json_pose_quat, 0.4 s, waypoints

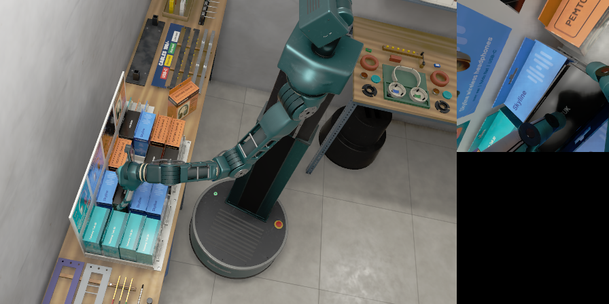R 444 -443 182, 15 -51 -85, -23 82 -53, 112, tips 0 35 135, 68 39 153, -69 40 152. Base. Camera 990 1 1594, -52 -9 -85, -41 90 15
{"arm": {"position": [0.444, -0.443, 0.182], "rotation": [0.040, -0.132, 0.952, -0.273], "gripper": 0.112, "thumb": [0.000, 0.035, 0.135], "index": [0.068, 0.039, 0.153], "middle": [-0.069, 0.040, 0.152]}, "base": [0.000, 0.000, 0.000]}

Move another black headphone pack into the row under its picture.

{"arm": {"position": [0.443, -0.442, 0.329], "rotation": [0.039, -0.132, 0.952, -0.273], "gripper": 0.097, "index": [0.060, 0.034, 0.155], "middle": [-0.061, 0.035, 0.155]}}
